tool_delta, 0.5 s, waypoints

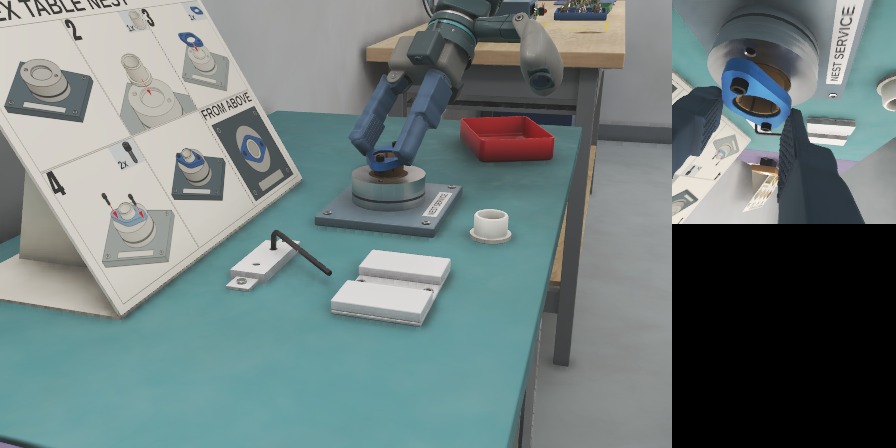R 70 217 823, -42 72 -55, 76 -6 -65, 50. Camera 297, -1 35 94, 100 2 0

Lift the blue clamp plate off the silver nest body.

R526464437500500500490
